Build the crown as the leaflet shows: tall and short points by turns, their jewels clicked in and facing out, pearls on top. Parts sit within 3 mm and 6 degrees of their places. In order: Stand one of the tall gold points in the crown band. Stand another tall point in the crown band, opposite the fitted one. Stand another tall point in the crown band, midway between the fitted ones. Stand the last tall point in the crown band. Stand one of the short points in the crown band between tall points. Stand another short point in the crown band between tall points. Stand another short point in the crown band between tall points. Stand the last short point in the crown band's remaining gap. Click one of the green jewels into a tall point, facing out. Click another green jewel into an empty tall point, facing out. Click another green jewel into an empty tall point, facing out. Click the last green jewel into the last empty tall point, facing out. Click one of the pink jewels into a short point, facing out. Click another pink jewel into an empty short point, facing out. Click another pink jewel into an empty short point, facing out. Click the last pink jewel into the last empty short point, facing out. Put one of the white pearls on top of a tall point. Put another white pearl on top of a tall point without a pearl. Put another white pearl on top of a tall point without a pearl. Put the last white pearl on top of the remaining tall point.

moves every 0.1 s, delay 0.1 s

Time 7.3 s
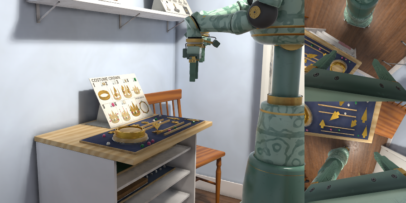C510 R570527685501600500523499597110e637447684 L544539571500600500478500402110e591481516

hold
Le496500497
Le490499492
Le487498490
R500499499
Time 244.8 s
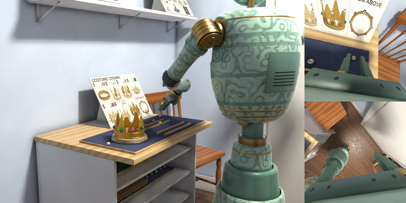C510 R680527743501600500589499545110e731495698 L516602736444575537555499584028e526545648

hold
hold
hold
L498502499499500501500
L496506500
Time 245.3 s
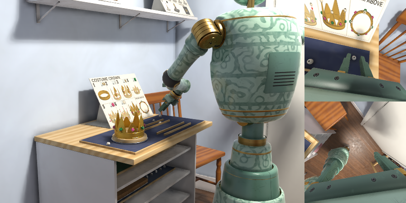C510 R680527743501600500589500545110e731495698 L516603736444575537555500584028e527545648

L495510501
L495512502
L496513502
L496512502
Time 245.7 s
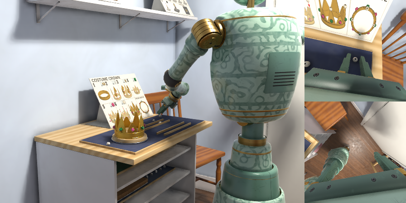C510 R680527743501600500589499545110e731495698 L514607736444574536555501584028e528545649

L497508501
L499505501
hold
L500500499500499501500
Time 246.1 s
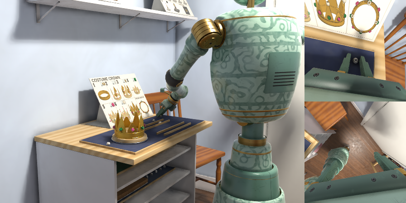C510 R680527743501600500589499545110e731495698 L513611737444574536555501584028e530545651

hold
L500500500500500500500
hold
L500499500500500500472
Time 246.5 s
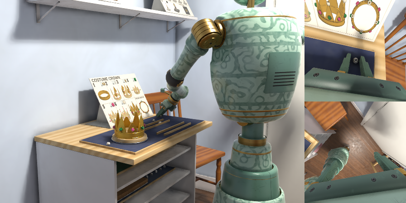C510 R680527743501600500589500545110e731495698 L513611737443574536554501584028e531545651

L500499499
hold
hold
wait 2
L500500500500500500510
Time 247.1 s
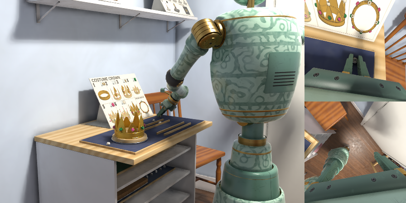C510 R680527743501600500589500545110e731495698 L513611737443574536554501584014e531545651

L500500500500500500505
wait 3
L500501499
hold
L500501499
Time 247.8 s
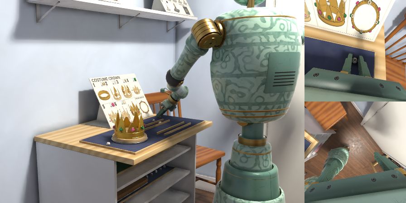C510 R680527743501600500589500545110e731495698 L513611737443574536554501584019e531545651

L500501499500500500481
hold
hold
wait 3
L500493499
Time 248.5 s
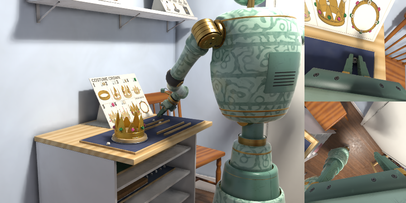C510 R680527743501600500589500545110e731495698 L513611737443574536554501584014e531545651

L499484498
L495472492500498499500
L491463483500496499500
L486460474500494499500
